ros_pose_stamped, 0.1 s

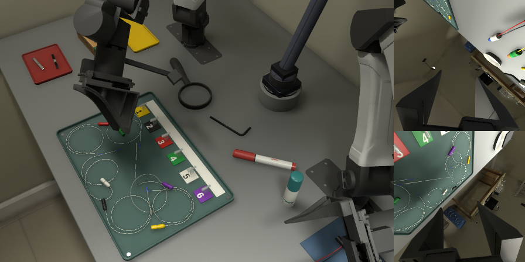R 399 -22 121, 55 56 -62, -2 75 66, 75. L 274 350 127, 91 -38 -19, 23 82 -52, 75. Camera 554 488 733, -34 -53 -77, -84 54 1
right_pose: {position: {x: 0.3989, y: -0.0224, z: 0.1206}, orientation: {x: 0.093, y: 0.896, z: 0.340, w: 0.270}}
right_gripper: {position: 0.0750}
left_pose: {position: {x: 0.2744, y: 0.3503, z: 0.1268}, orientation: {x: -0.062, y: 0.769, z: -0.292, w: 0.565}}
left_gripper: {position: 0.0750}

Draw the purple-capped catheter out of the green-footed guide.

finished: true
